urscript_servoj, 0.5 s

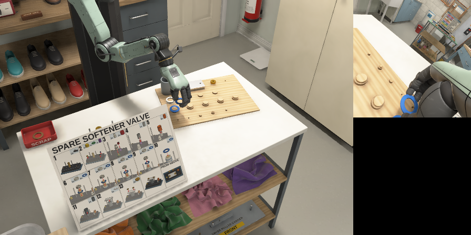R joints -66 20 99 -13 -84 18, 350 553 83, 0 0 -100, 70 71 0, 35, tips 20 30 148, 31 84 150, 8 84 150, -13 49 71. Torso joints 631. Base. Camera 1536 791 1042, -73 -16 -66, -20 98 -1
servoj([-1.1595, 0.3535, 1.7333, -0.2195, -1.4721, 0.3207])
rq_move(177)
set_thumb([0.020, 0.030, 0.148])
set_index([0.031, 0.084, 0.150])
set_middle([0.008, 0.084, 0.150])
set_ring([-0.013, 0.049, 0.071])
set_torso([0.631])
set_base([0.000, 0.000, 0.0000])

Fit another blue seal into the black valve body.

servoj([-0.9233, 0.3590, 1.8619, -0.0715, -1.5831, 0.0986])
rq_move(210)
set_thumb([0.022, 0.053, 0.142])
set_index([0.030, 0.073, 0.147])
set_middle([0.008, 0.073, 0.146])
set_ring([-0.013, 0.050, 0.068])
set_base([0.000, 0.000, 0.0005])
